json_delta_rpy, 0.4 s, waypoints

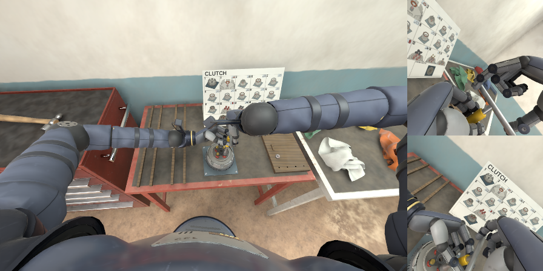R 439 -64 1044, 0 0 -100, 99 14 0, 46, tips 7 6 123, 15 90 124, 6 44 74, -10 41 66, -22 39 60. L 435 -70 1002, -48 -88 0, -88 48 0, 6, tips 14 -37 126, 21 -59 126, 4 -57 125, -9 -31 82, -21 -39 60. Base. Camera 122 5 1471, 58 5 -82, 8 -100 0

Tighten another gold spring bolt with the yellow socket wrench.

{"right": {"position": {"x": 0.2, "y": -0.2, "z": 0.7}, "rotation": {"roll": 0.1, "pitch": -0.5, "yaw": -5.5}, "grip": 0.44, "thumb": {"thumb_x": 6.1, "thumb_y": 2.0, "thumb_z": 1.0}, "index": {"index_x": -2.4, "index_y": -2.8, "index_z": -0.5}, "middle": {"middle_x": 0.0, "middle_y": -0.3, "middle_z": 0.2}, "ring": {"ring_x": 0.0, "ring_y": 0.0, "ring_z": 0.1}, "little": {"little_x": 0.2, "little_y": 0.1, "little_z": 0.0}}, "left": {"position": {"x": 0.2, "y": 0.4, "z": -0.1}, "grip": 0.01, "thumb": {"thumb_x": 2.5, "thumb_y": -1.2, "thumb_z": -2.3}, "index": {"index_x": -1.4, "index_y": 7.9, "index_z": -2.6}, "middle": {"middle_x": -0.4, "middle_y": 0.4, "middle_z": -0.4}, "ring": {"ring_x": 0.0, "ring_y": -0.1, "ring_z": 0.0}, "little": {"little_x": 0.4, "little_y": 0.1, "little_z": -0.7}}, "base": {"forward": 0.2, "left": 0.0, "turn_left": 0.0}}
